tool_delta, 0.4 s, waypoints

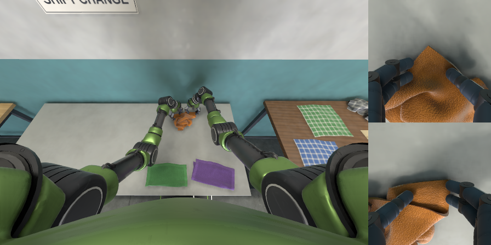R 67 832 573, 0 100 0, 100 0 -5, 47, tips 0 -33 145, 12 31 147, -12 31 147. L -61 832 542, 0 100 0, 75 0 66, 47, tips 0 33 146, 12 -31 146, -12 -32 147. Base. Head 0 60. Camera 1657, 0 87 50, 100 0 0

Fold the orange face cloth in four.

R498499508500500500499t500500500i500500500m500500500 L500500508500500500501t500500500i500500500m500500500 B500500500
